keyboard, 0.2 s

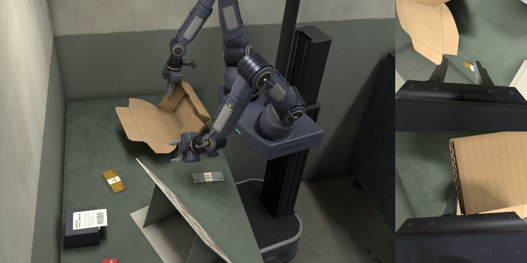R -82 1143 1683, -16 98 -8, 40 -1 -92, 15. L -46 1169 1312, -66 63 41, 15 65 -75, 55. Base. Camera 1307, 3 63 78, 100 -4 0

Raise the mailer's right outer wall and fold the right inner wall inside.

R> a7 r3 s1 k3 e1 j6 x6
